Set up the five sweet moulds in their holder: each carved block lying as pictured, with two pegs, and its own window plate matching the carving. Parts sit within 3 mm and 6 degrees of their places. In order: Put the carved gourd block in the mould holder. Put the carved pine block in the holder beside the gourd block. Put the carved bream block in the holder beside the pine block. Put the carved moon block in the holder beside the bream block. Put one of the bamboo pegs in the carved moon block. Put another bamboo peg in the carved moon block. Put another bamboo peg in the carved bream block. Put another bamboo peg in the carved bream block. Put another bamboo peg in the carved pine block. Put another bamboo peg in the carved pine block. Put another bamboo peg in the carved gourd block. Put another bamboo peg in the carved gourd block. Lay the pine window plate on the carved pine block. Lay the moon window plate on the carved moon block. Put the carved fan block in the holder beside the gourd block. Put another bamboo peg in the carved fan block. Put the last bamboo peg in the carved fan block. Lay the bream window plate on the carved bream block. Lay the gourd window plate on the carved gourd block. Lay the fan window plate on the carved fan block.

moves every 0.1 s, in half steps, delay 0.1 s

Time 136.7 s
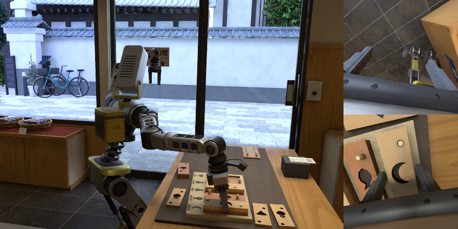C511 R547632498521598497484500401061e479583544 L470552796500600500555500416110e412528764

R499462508500496500500e498496500
R495458544500482502500
R491464584499466504500
R486476611499452506500
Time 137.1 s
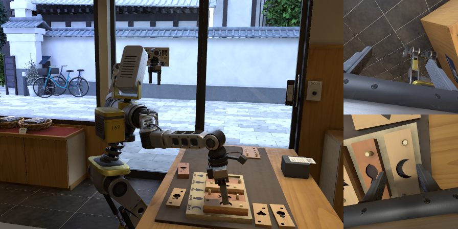C511 R547625501521598498490500400061e477582544 L470552796500600500555500416110e413528764

R486488627501446506500
R485496631501444506500e461508502
R483496633501444506500e473512502
R483496633499444506500e484506501
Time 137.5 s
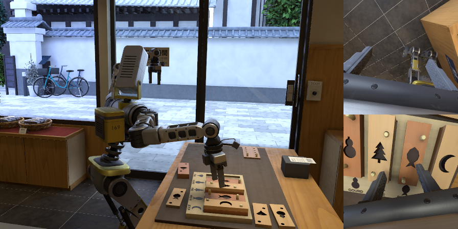C511 R544622527517599504527499404061e467582544 L470552796500600500554500416110e413528764

R483496633499444506500e492504501
R483496631499444506500e508498499
R485494631499444506500e518496499
R485494631497444506500e531498497
